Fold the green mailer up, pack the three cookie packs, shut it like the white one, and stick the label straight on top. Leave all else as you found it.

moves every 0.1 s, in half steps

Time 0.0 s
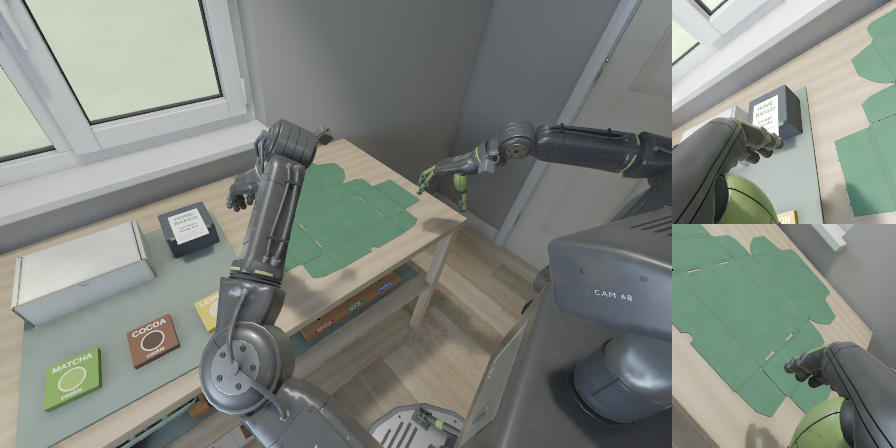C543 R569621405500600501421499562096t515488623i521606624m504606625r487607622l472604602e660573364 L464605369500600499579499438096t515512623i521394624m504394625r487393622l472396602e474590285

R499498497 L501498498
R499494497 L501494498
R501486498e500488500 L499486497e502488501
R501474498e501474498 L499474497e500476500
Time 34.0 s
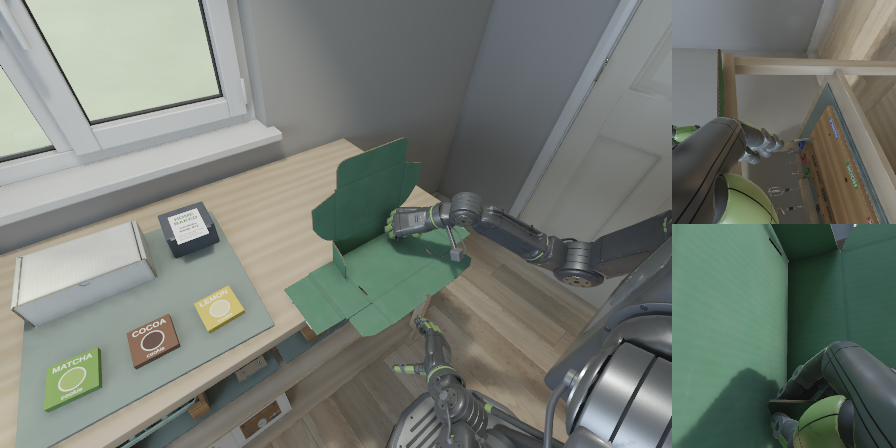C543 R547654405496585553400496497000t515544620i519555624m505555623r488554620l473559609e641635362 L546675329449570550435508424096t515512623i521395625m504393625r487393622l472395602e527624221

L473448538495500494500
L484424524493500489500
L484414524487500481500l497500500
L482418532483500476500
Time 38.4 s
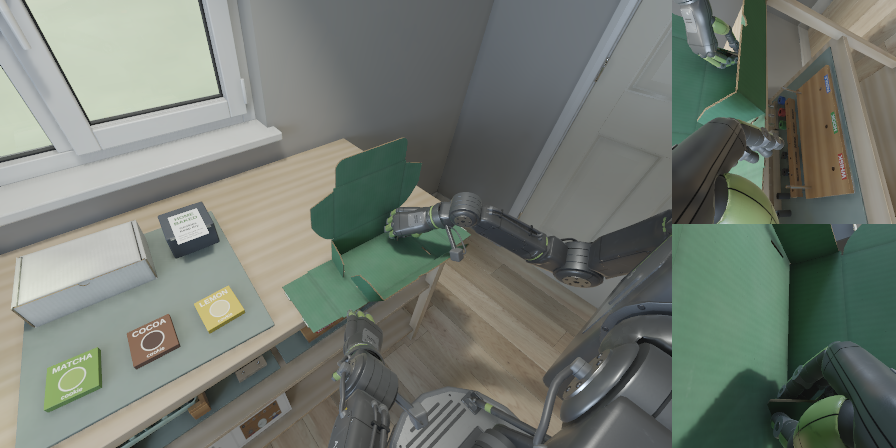C543 R547654405496585553400496497000t515544620i519556624m505555623r488554620l473559609e641635361 L510657318462589524452503412096t515512623i521394624m504393625r487393621l472395602e495587220

L505510491
L497502501499500502500
hold
hold
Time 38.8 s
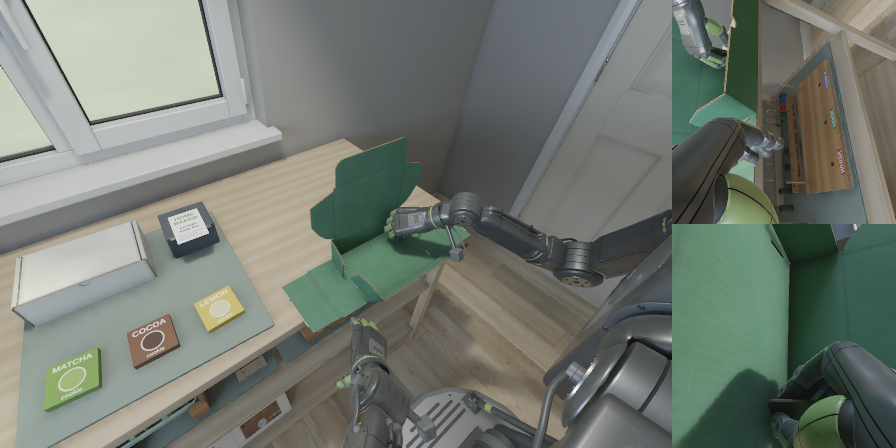C543 R547654405496585553400496497000t515544620i519556624m505555623r488554620l473559609e641635362 L511659317460588525453503412096t515512623i521394624m504393625r487393621l472395602e496587218

hold
hold
L490544512508502507500
L479584521519502512500
L473588533520502515500
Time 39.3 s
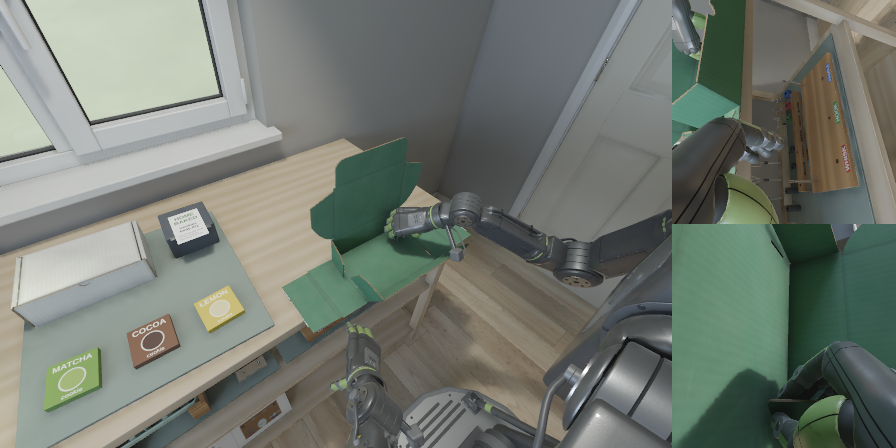C543 R547654405496585553400496497000t515544620i519556624m505555623r488554620l473559609e641635361 L508667319456584531452507413096t515512623i521394624m504393625r487393621l472395602e501596217

L465562545517502514500
L458522554511502512500
L459482550506500508500
L472440535500500506500
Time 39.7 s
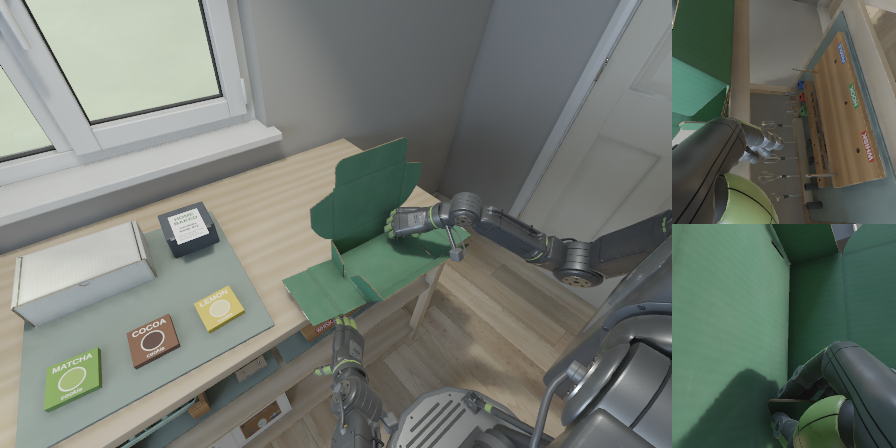C543 R547654405496585553400496497000t515544620i519556624m505555623r488554620l473559609e641635361 L500673329449577539450511414096t515512623i521394624m504393625r487393621l473396602e504606222

L488410524496498505500
L512412527498488499500
L531432535502480492500t500496501i500504501m500505500r500505500l500503502
L534456532506478487500t500490503i500506502m500503501
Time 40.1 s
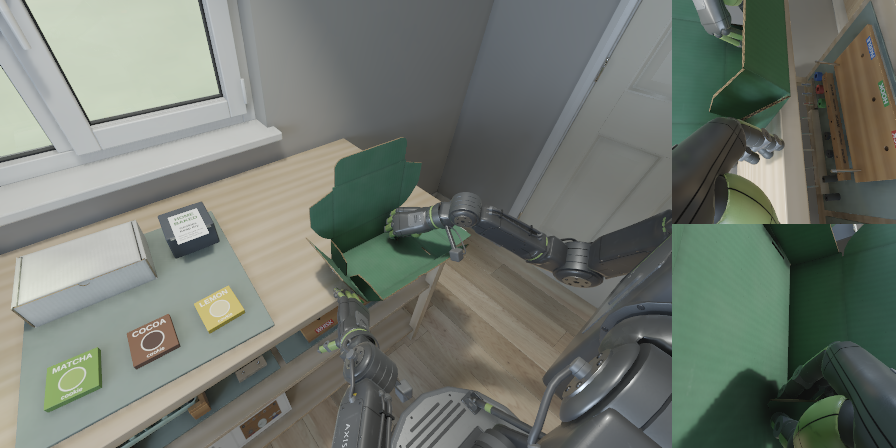C543 R547654405496585553400496497000t515544620i519556624m505555623r488554620l473559609e641635361 L501656334446577535457510410096t515511623i521396625m505395626r487394621l472396602e499603225

L528474524507480483500t500470504i499516503m500509500l500503502
L520488515505482483500t501457502i499521503m500512500e514528509
L515492513505484485500t501469501i499515502m500509500e513522506
L512494510507486485500t500523497i501488497m499493499e514520502
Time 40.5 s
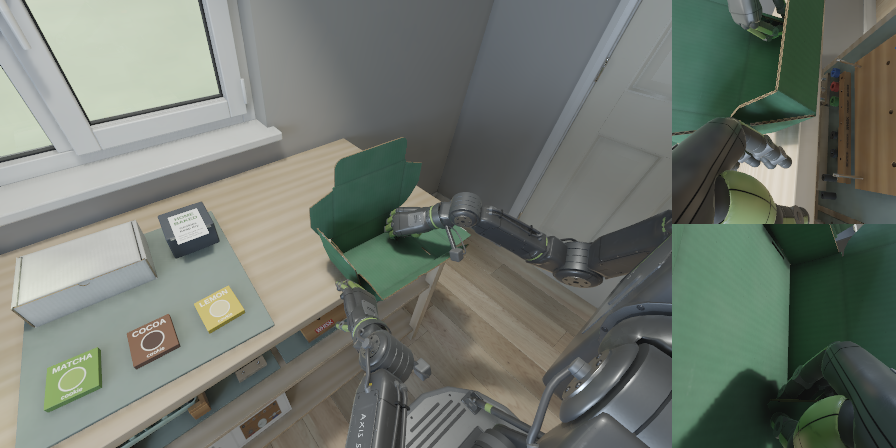C543 R547654405496585553400496497000t515544620i519556624m505555623r488554620l473559609e641635361 L506652337452582531473520406043t516472627i520418629m504409626r488398621l472399604e503609227

L512494508507484483500m499487499
L514494509507482479500m499486498
L515494511510480476500
L515494511510476474500t500503499m500495499
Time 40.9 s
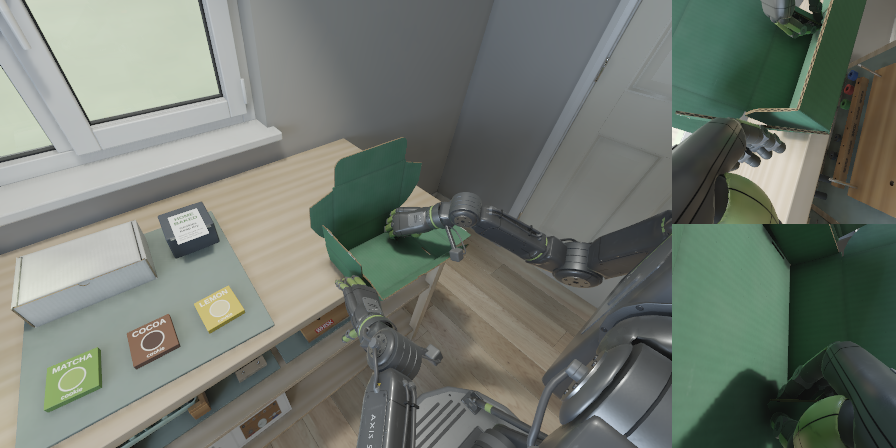C543 R547654405496585553400496497000t515544620i519556624m505555623r488554620l473559609e641635362 L510651339461587531491529405095t515507625i521400625m503395625r488398621l472399604e507614228

L516494509510476474500
L512494508509482480500m501502500
L510494509505486483500i500498500m501505501
L508494509505488485500
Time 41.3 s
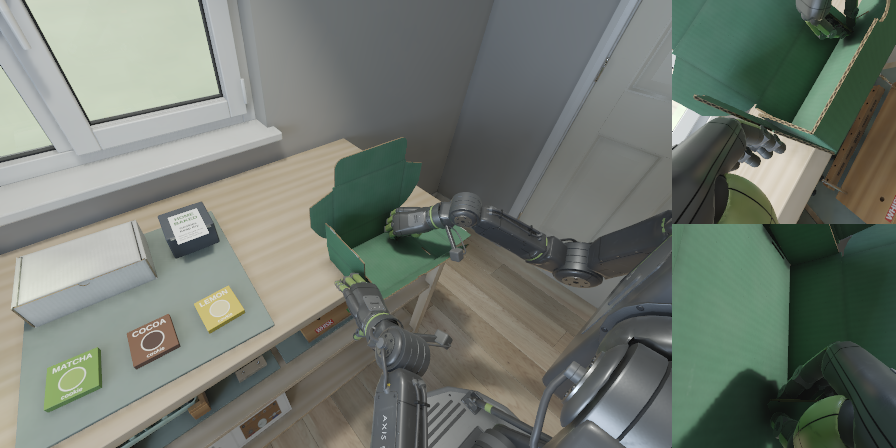C543 R547654405496585553400496497000t515544620i519556624m505555623r488554620l473559609e641635362 L513650340471590531509535407094t515507624i521399626m504397625r488398621l472399604e514620228

L508496507506486487500t500498500i500501500m500505501r500502500l500502501
L514494509509482484500t500492502i500504501m500502501
L517486512514480483500t500482502i500509501m500504500
L519480512517478486500t501473501i500513501m500506500
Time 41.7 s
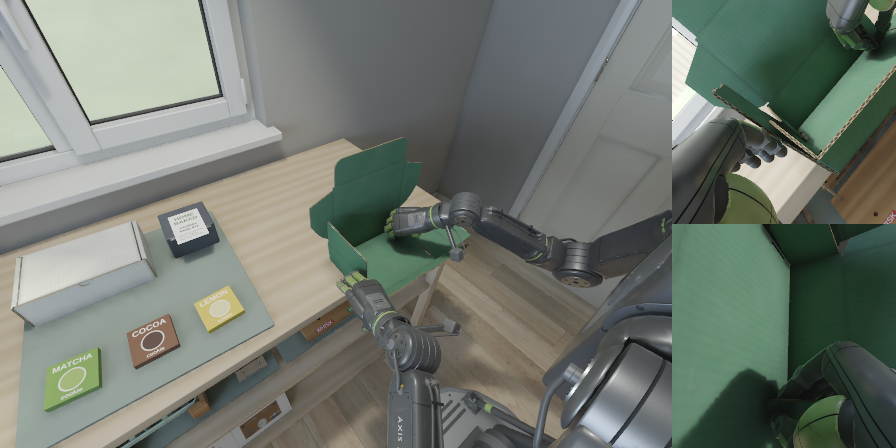C543 R547654405496585553400496497000t515544620i519556624m505555623r488554620l473559609e641635362 L516648341477590536525541413076t515495626i521407627m504401626r488400621l472401605e522626229

L520478515520476490500t501477500i500511501m500506500r500504500l500503501
L524476518521474492500t502470495i500516500m500510500
L531476522521472494500t499520498i500490498m500500499
L542478528518470497500i501484497m500497500l500502501
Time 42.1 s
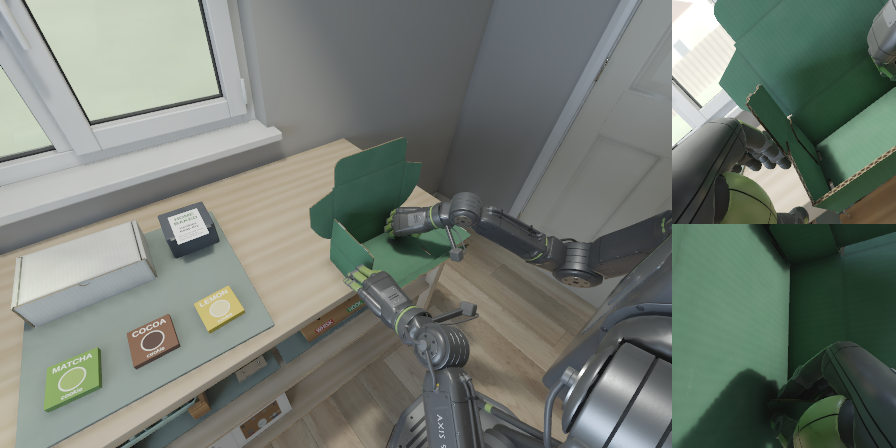C543 R547654405496585553400496497000t515544620i519556624m505555623r488554620l473559609e641635362 L522642345473585545545552427056t516482626i520414627m504408625r488404621l472404606e541635232

L544482533515472500500i501480497m500495500
L531490527508484501500i502486497
L516496516l500499500
Li503496499l500499500
